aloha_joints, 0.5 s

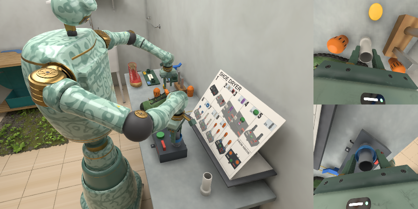R joints 78 20 -98 88 -131 91 -112, 453 -69 121, -1 1 -100, -42 -91 -1, 57. L joints 63 74 -87 84 104 -73 -40, 396 512 86, -1 1 -100, 95 31 -1, 34. Torso joints 411. Base. Camera 443 -743 772, -9 82 -57, 100 8 -5
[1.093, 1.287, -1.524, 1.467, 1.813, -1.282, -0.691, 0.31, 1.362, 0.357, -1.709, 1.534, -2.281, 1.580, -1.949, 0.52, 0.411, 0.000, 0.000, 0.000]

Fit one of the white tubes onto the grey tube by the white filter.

[1.093, 1.285, -1.524, 1.461, 1.816, -1.284, -0.694, 0.22, 1.308, 0.337, -1.724, 1.471, -2.297, 1.519, -1.951, 0.45, 0.411, 0.000, 0.000, 0.000]
